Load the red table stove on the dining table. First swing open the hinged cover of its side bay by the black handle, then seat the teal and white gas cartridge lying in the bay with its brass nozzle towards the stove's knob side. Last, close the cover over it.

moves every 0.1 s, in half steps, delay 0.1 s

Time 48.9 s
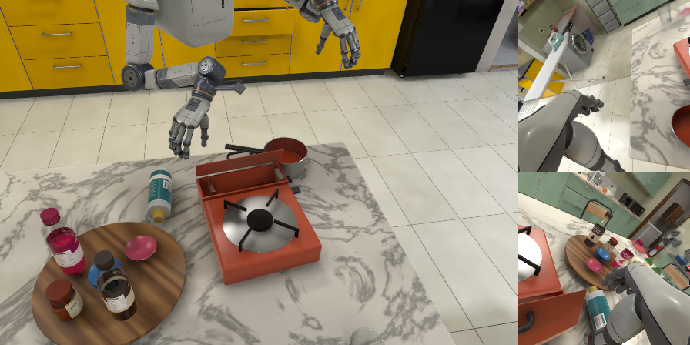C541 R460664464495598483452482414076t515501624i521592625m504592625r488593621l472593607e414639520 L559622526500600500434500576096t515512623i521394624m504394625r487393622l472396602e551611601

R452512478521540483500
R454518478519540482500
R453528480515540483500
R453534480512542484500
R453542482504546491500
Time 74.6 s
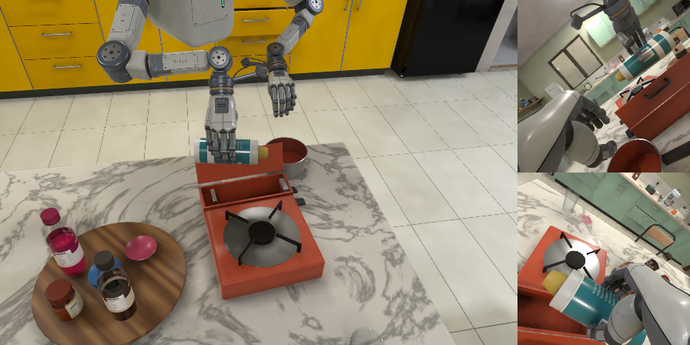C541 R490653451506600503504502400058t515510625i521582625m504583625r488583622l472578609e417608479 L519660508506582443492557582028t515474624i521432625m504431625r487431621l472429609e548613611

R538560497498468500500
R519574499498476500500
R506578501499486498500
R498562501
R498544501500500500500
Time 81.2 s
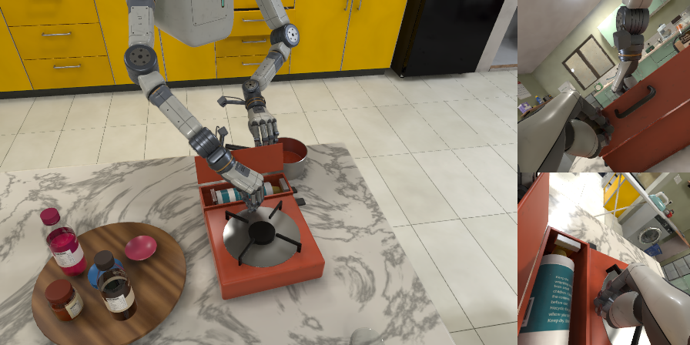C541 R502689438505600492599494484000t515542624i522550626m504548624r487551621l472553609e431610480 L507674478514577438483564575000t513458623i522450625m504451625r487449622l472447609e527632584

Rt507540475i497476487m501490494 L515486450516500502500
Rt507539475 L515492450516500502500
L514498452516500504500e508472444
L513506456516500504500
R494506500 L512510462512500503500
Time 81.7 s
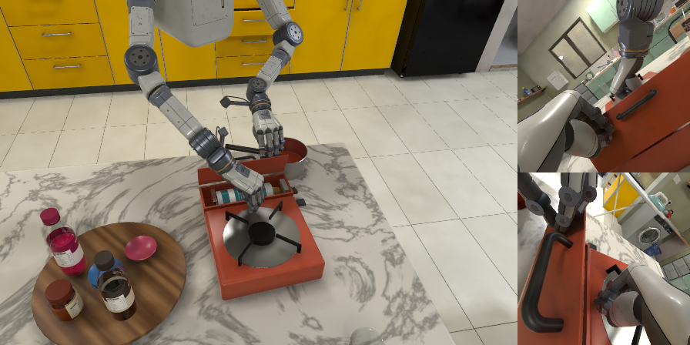C541 R502689438505600492599493484000t514547622i521550626m505549624r487551621l472553609e431611480 L510672466512586450481552584000t513458623i522450625m504452625r487449622l472447609e529626572

R489478495t506529483i498480490m500492496 L511518466510500502500
R480448489t505527485i498482491m500493496r500501500 L510524468510500502500
R464424487t503510495i499497498m499505500r499511502l498509502e437446472 L510528469510500502500
R446420493t500477503i501522502m499528504r499527502l499522503 L509530473510500502500
R433422496t500460502i501534501m498539502r500530501l500530500 L507530479510500502500
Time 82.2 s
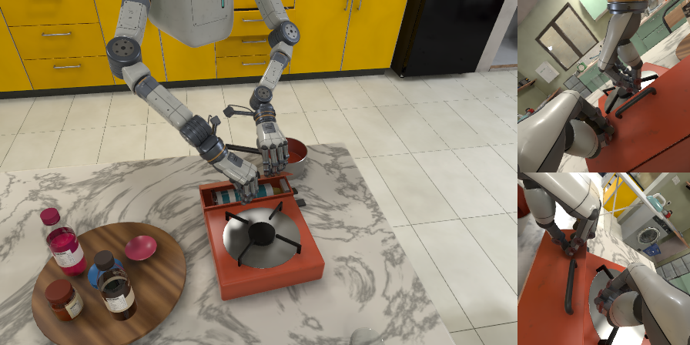C541 R496677435505600492599494485000t514547622i521554626m505553625r487557623l471559611e422604476 L513678457509590458480543588000t513458623i522451625m503451625r487449622l472447609e525622561

R426430500t500458502i501533500m499529500r501527498l503523498 L506528485508500502500
R426432500i500520498m499516497r501515498l501516497 L505522489506500500500
R430440501l501508498 L502518492506500500500t503482493i499510496m501505498
R449456499l500505499 L501516494t506467482i498519490m501510494
R468472498m501501500 L501514496502500500500t507462476i497522488m501512493
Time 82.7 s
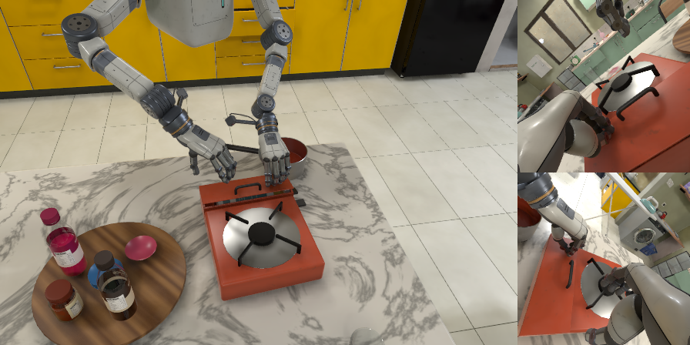C541 R476658435505600492599494485071t514504624i522590626m503589625r487589622l473590609e400591477 L514684454509593465480536591000t513455622i523451625m504450625r487449622l472447609e518619554

R484486498t501501500i499499499m501500500 L502514500i497521488m502511494
R496496499i499499500 L500512500t508467478i499521488
L498510500t508467478
L498502500t508468480i498519489r500499500
L498482501t505486493i499504498m498503497r499489502l498490502
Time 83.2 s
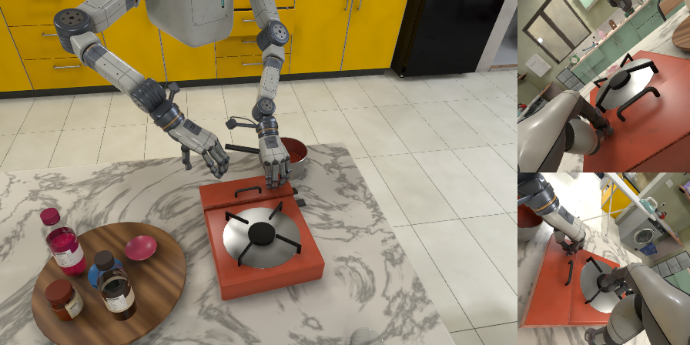C541 R473655435505600492599494485071t515504624i521589626m504590625r487590622l473590609e396588478 L514686453509593465480536591000t513451621i521453624m507448626r487449622l472447609e515619552

L498456508t502520504i500476503m498480501r499473502l498477503
L500436523t502542504i503460502m499468501r500471500l500467500e571486530
L499426537t502543504i502468501m499467500r501474498l502478498e576480535
L500424549t500530500i500479499l502486496e574480543
L502426556l501492498e566480548
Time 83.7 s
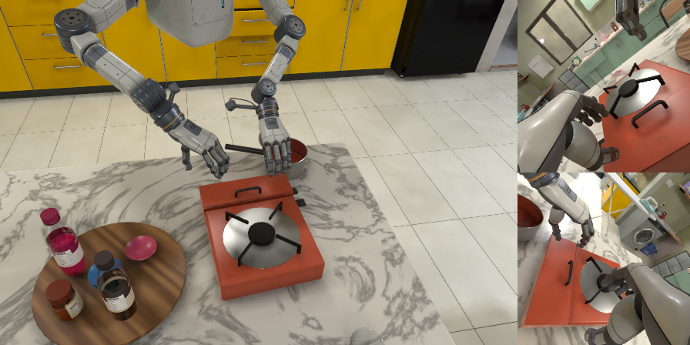C541 R474655435505600492599494485070t515504624i521589626m504590625r487590622l473590609e396588478 L514671459509593465480536591058t515488625i523416627m505415626r487415622l472416611e529617558

L504440549t500504500i498497499e550482537
L502458533r500499500
L500478516
hold
L500500502
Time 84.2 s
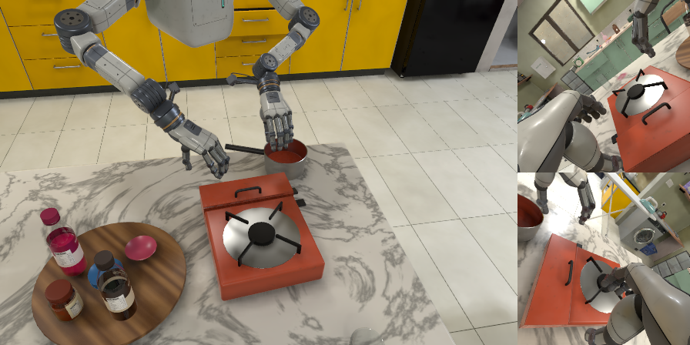C541 R474656435505600492599494485070t515504624i521589626m504590625r487590622l473590609e396589478 L514659469509593465480536591070t515496625i521411626m504411626r487410622l472408608e540613567

L500500500
hold
hold
hold
hold
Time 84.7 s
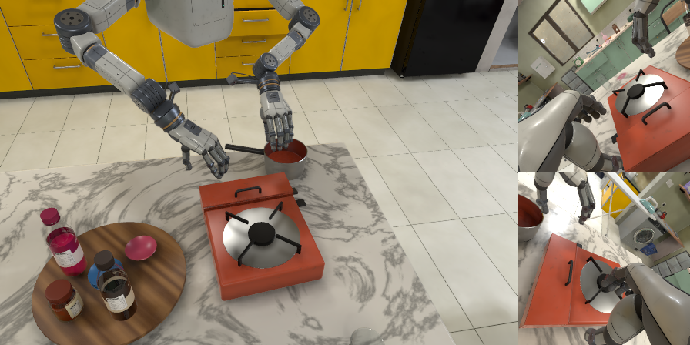C541 R474656435505600492599494485070t515504624i521589626m504590625r487590622l473590609e396589478 L514659469508593465480536591070t515495625i521411626m504411626r487410622l472408608e540613567

hold
hold
hold
hold
hold
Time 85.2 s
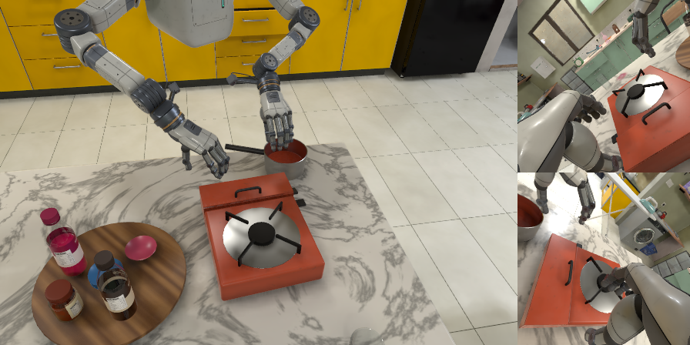C541 R474656435505600492599494485070t515504624i521589626m504590625r487590622l473590609e396589478 L514659469508593465480536591070t515495625i521411626m504411626r487410622l472408608e540613567

done
